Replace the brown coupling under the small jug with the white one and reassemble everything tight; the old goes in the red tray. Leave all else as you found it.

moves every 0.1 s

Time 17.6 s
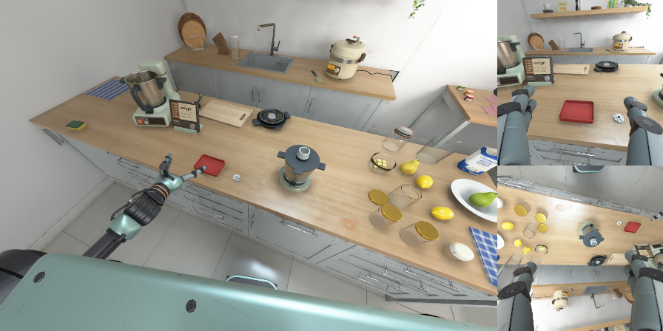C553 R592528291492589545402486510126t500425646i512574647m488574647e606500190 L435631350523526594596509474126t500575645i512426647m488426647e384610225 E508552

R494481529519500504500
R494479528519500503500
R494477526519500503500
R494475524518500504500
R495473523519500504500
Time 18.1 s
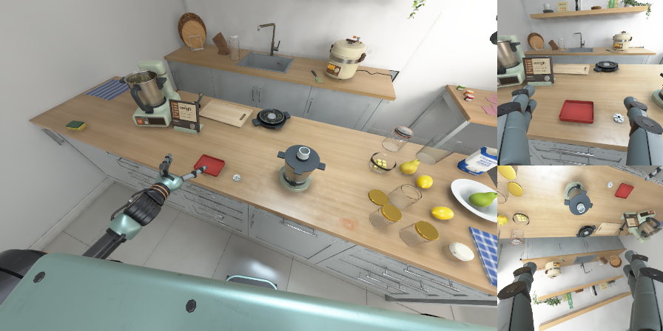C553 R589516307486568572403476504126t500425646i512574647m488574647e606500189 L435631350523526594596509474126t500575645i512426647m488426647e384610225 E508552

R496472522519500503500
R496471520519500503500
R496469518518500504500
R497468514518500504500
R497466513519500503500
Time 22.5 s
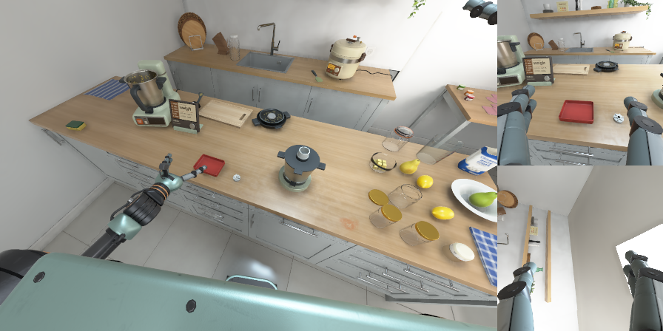C553 R602502345466454582493414449126t500425646i512574647m488574647e636564227 L435630350523526594596509474126t500575645i512426647m488426647e384609225 E508552

R511528516499499521500
R510531517498499521500
R508533517497499520500
R507536518496499520500
R504539518495499520500e475543516 Le501501500
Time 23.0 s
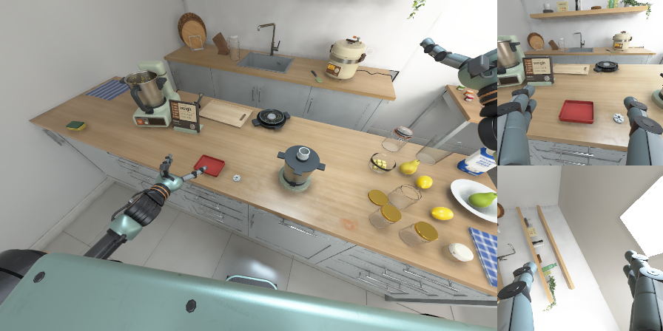C553 R607522355483448584527416453126t500425646i512574647m488574647e628589237 L435632350523526594596509474126t500575645i512426647m488426647e385611225 E508552

R501541517494499520500
R497544518493499521500
R493542517494498520500
R491542515494498519500
R488540513493498517500
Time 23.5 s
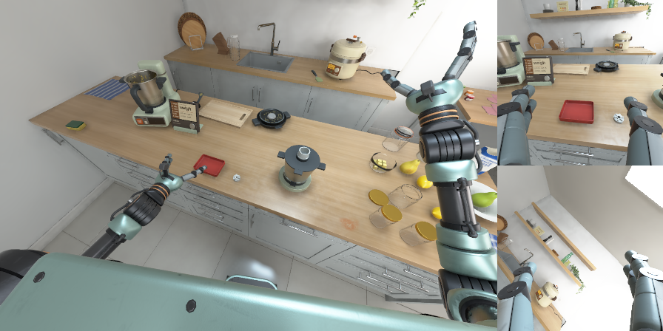C553 R605544365499455589557427464126t500425646i512574647m488574647e612609244 L435631350523526594596509474126t500575645i512426647m488426647e384610225 E508552

R486541512492497517500
R484541511492497517500
R482541510491497517500
R481542510491497518500
R480544509490496519500
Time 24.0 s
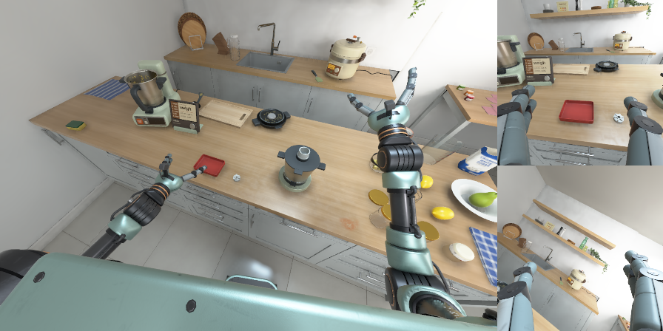C553 R596567372506470595580445478126t500425646i512574647m488574647e592622247 L435631350523526594596509474126t500575645i512426647m488426647e384610225 E508552

R480545507489497519500
R479546504488497520500
R480545502487498520500
R481545500487499520500
R482544498487500520500
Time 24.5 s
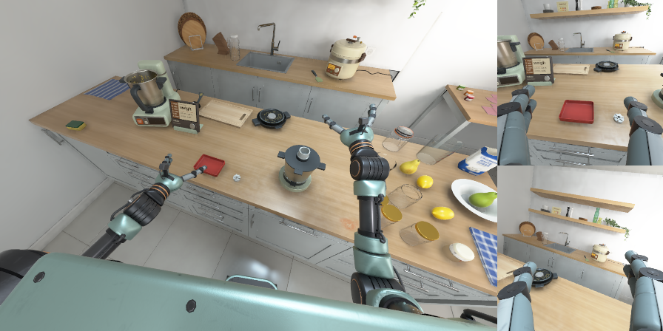C553 R585593374509495599596475490126t500425646i512574647m488574647e575629245 L435631350523526594596509474126t500575645i512426647m488426647e384610225 E508552

R483541497488500519500
R484539495488501518500
R486534494489502516500
R488530493490502514500
R491523493492502512500
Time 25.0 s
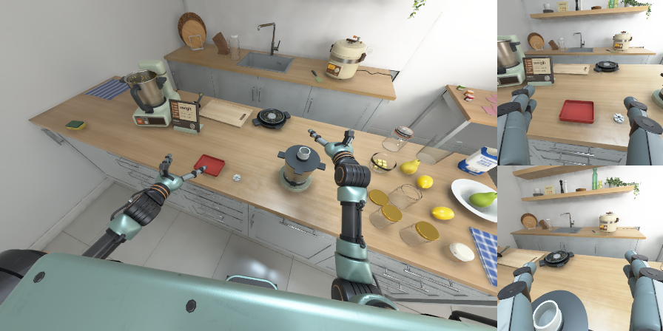C553 R577613372510518598599503489126t500425646i512574647m488574647e563631242 L435631350523526594596509474126t500575645i512426647m488426647e385610225 E508552

R493519494494502510500
R494514495495502507500
R496510496496501505500
R498504497
hold
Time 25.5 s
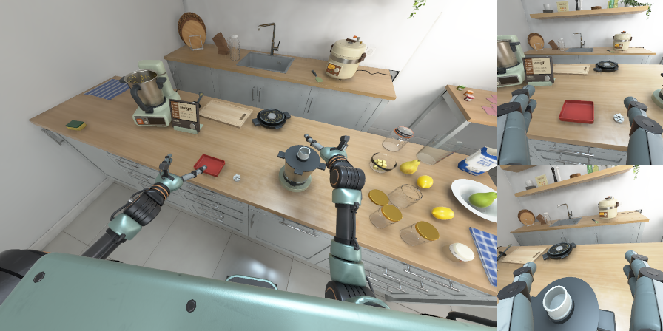C553 R575619370510526596598512487126t500425646i512574647m488574647e559632241 L435631350523526594596509474126t500575645i512426647m488426647e385610225 E508552

hold
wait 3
R502498499
hold
hold
R500499499498500500500t500501500i500499500m500499500 L501501499
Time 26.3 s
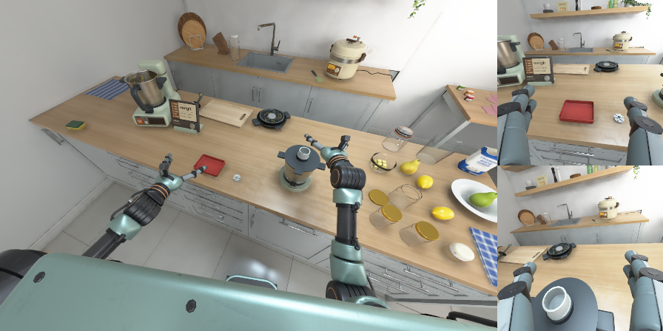C553 R575619371510526596598511487126t500425646i512574647m488574647e559632241 L435631350523526594596509474126t500575645i512426647m488426647e384610225 E508552

R496501500487496501500t500509500i500491500m500491500 L507509502497499500500
R491504501475492502500t500512500i500488500m500488500 L513519506494499501500
R489505503467490502500t500511500i500489500m500489500 L520527510492500502500
R489507504464489500500t500508499i500490499m500490499 L524533512491501503500
R487506503463488498500t500507500i500489500m500489500 L526535513490501503500
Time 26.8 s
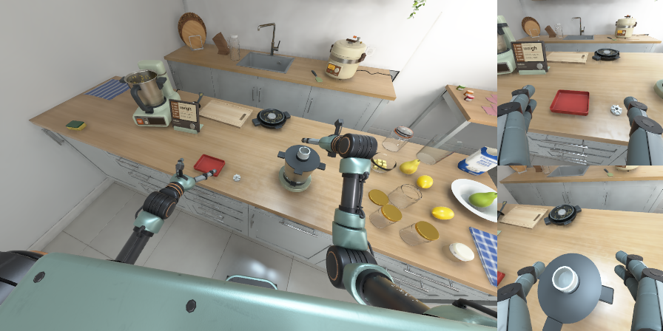C553 R569622372496570571600508497102t500439646i512558647m488558647e562625260 L444645355522538590596508473126t500575645i512426647m488426647e405625226 E508552

R486506502463487497500t500506500i500489500m500489500 L526535512489501503500
R486506502465488496500t500506500i500489500m500489500 L523532510490500503500
R486505502467489494500t500507500i500496500m500496500 L521531510491500502500
R487505501471491493500t500507500i500496500m500496500 L518527508492500502500
R490504501476492494500t500503500i500499500m500499500 L514520506494501502500
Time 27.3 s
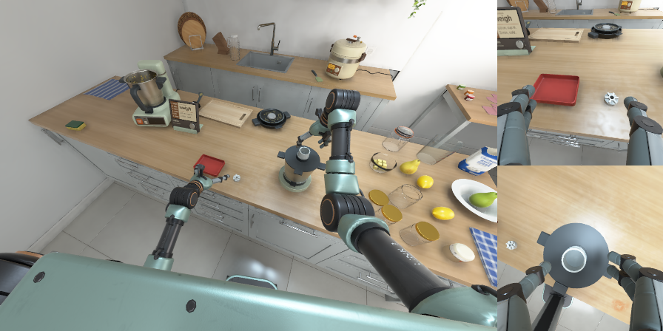C553 R563626372495597523599502513083t500448646i512548647m488548647e558603287 L455660360520552583596507472126t500575645i512426647m488426647e430633233 E508552

R491504501479493494500t500506501i500491500m500491500 L511516505495500501500
R493503500484494495500t500503500i500499500m500499500 L508511504496500501500
R496502499492497497500t500502500i500498500m500498500 L505505501
Rt500501499i500503500m500503500
hold
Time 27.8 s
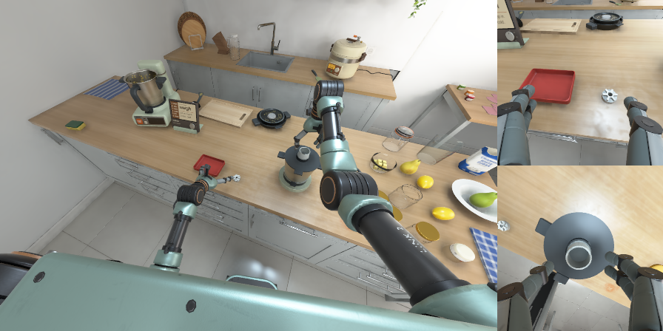C553 R560628372501600500598499521076t500452646i512545647m488545647e556590295 L459666362520557580595507471126t500575645i512426647m488426647e436633236 E508552

hold
hold
hold
hold
hold
hold
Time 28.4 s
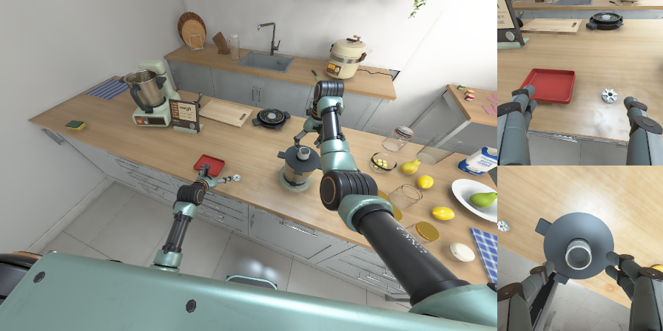C553 R560628373501600500598499521076t500453645i512546647m488546647e556590295 L458666362520557580596507471126t500575645i512426647m488426647e435633236 E508552

R500499498
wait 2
R498508499500500501500t500505500i500495500m500495500
R497517499
R498524498t500505500
R499526498t500505500i500495500m500495500
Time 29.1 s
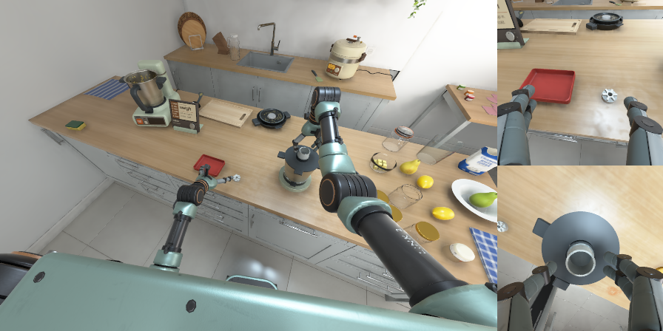C553 R559634373500600500598500521068t500457645i512542647m488542647e556592294 L458666362520557580596507471126t500575645i512426647m488426647e435633236 E508552

R500525498t500505500i500495500m500495500
R501520498t500505500i500495500m500495500
R501512498t500505500i500495500m500495500
Rt500505500i500495500m500495500
Rt500505500i500495500m500495500
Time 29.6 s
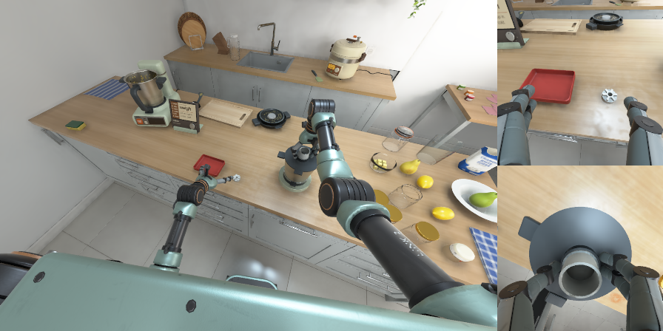C553 R559643373500600500598500520055t500463645i512536647m488536647e556594293 L458666362520557580596507471126t500575645i512426647m488426647e435633236 E508552

Rt500499500i500495500m500495500
Rt500499500i500495500m500495500
Rt500508499i500494499m500494499 L500499499
Rt500525494i500484496m500484496
Rt500538486i500474492m500474492
Rt500540483i500470490m500470490
